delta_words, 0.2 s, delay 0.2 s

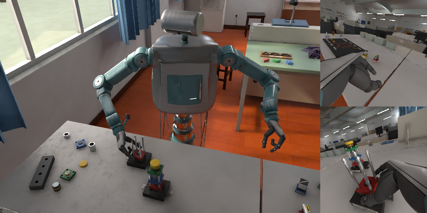R -157 916 966, 78 56 -27, -33 0 -94, 48, tips 15 3 125, 15 90 125, 6 43 74. L 480 836 889, -58 61 -53, -67 0 74, 11, tips 15 -28 124, 15 -66 125, 6 -44 74. Base. Camera 1770, -2 55 84, 100 4 0

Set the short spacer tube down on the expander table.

R left 33 up 14 away 11 ccw 1t499500500i500500500m500500499 L right 0 open 1t500500500i500500500m500500500 B500500500
